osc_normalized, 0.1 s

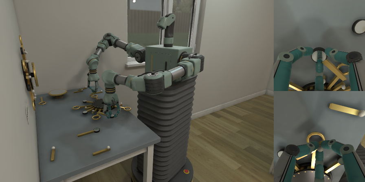R 309 -514 904, 0 0 -100, -82 57 -1, 8, tips 0 -10 146, 11 6 146, -12 7 146. L 465 -80 898, 1 0 -100, 99 11 1, 30, tips 0 22 146, 20 -12 146, -20 -11 147. Base. Camera 1022 684 1404, -67 -66 -35, -70 71 1

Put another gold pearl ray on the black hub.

[-0.052, 0.064, -0.020, 0.003, 0.004, 0.175, 1.00, 0.000, 0.000, 0.000, 0.000, 0.000, 0.000, 0.000, 0.000, 0.000, -0.090, -0.053, -0.020, -0.001, -0.002, -0.189, 0.79, 0.000, 0.000, 0.000, 0.000, 0.000, 0.000, 0.000, 0.000, 0.000, 0.000, 0.000, 0.000]
